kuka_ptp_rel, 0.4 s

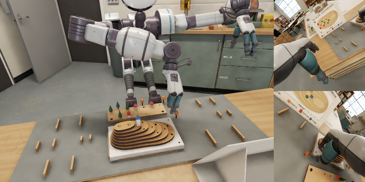R joints 142 21 -109 98 -116 80 -95, 814 24 873, -1 -17 -99, 99 -11 1, 18, tips 21 31 153, 23 85 155, 9 54 92. L joints 75 93 -17 122 84 -76 32, 605 475 1041, 0 0 -100, -100 0 0, 119, tips 21 14 152, 30 -130 154, 6 -130 154. Torso joints 281. Base. Camera 1500 -213 1393, -85 10 -51, 15 99 -6

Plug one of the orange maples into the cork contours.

R: PTP_REL {A1 -0.61, A2 -2.37, A3 -0.20, A4 -0.19, A5 -0.30, A6 1.13, A7 2.66}
R: GRIP(18.1)
L: PTP_REL {A1 0.18, A2 -0.04, A3 0.24, A4 -0.08, A5 0.16, A6 -0.27, A7 -0.09}
SET_torso({t1 -2.3})
